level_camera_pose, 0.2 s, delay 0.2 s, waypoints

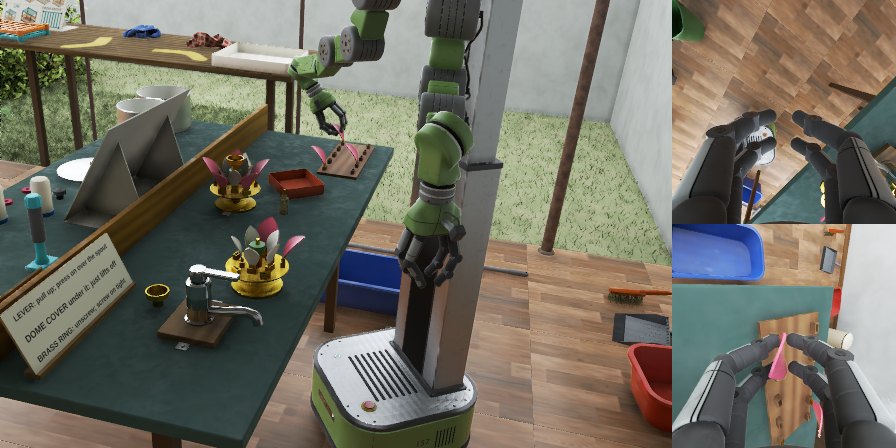R 56 731 2292, 58 80 -14, 78 -60 -19, 7, tips 18 -12 146, 18 11 147, -18 12 147, -18 -12 147. L 197 587 1026, 0 100 0, -94 0 -34, 17, tips 18 16 146, 18 -16 146, -18 -16 147, -18 16 146. Base. Camera 796, 3 43 90, 100 -6 0
R514683823558580486578440481007t500500500i500500500m500500500r500500500 L549647506500600500406500466017t500500500i500500500m500500500r500500500 B500500500

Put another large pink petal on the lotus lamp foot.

R514682823557581486578441481000t500501500i500497500m500494500r500508500 L549647506500600500406500466016t500499500
